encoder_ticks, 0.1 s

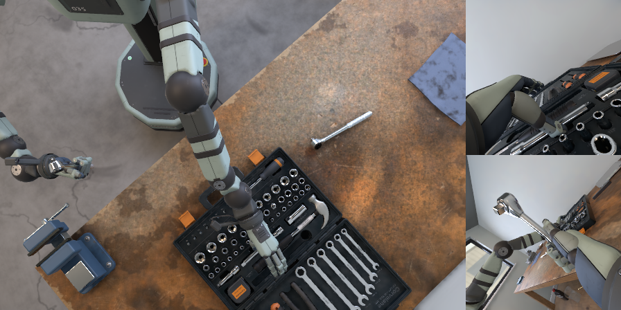R joints 70 33 91 79 -16 -55 7, 488 18 172, -68 66 32, 68 73 -5, 0, tips 54 81 66, 19 36 48, 4 36 44, -10 35 41. L joints 102 9 -19 55 16 23 43, 743 472 61, 63 22 -75, -53 -58 -62, 81, tips 13 9 103, 18 -88 105, 4 -89 105, -10 -90 103. Torso joints 725. Camera 568 378 984, -11 -1 -99, -6 100 0
2841,2427,3079,2942,1865,1418,2128,0,54,81,66,19,36,48,4,36,44,-10,35,41,3212,2152,1831,2676,2225,2311,2533,81,13,9,103,18,-88,105,4,-89,105,-10,-90,103,725

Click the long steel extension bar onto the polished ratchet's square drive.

2844,2426,3078,2941,1866,1419,2127,0,54,80,67,19,38,47,4,38,44,-10,37,39,3202,2155,1832,2659,2230,2311,2533,71,10,6,103,18,-89,105,4,-89,105,-10,-90,103,725
